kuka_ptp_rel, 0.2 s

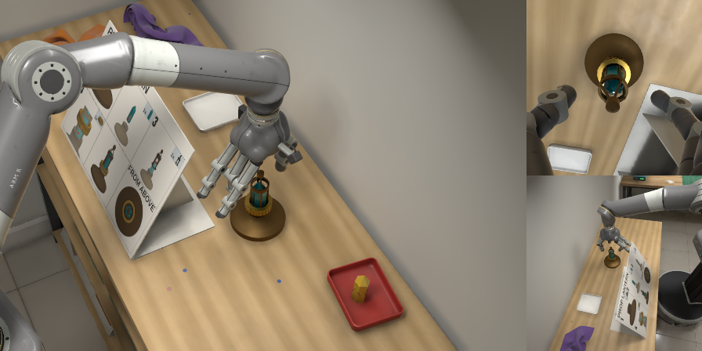R joints -27 47 -44 80 11 79 139, 699 1 145, 0 0 -100, -100 3 0, 89, tips 0 -58 176, 30 119 162, 0 55 178, -30 119 162. Torso joints 767. Camera -29 -766 1414, 44 46 -77, 75 -66 4

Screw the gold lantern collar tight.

PTP_REL {A1 2.21, A2 -4.25, A3 2.96, A4 -2.89, A5 -7.23, A6 5.20, A7 -15.53}
GRIP(90.3)
SET_index({index_x 0.0, index_y 1.0, index_z -0.8})
SET_ring({ring_x 0.0, ring_y 1.2, ring_z -1.2})
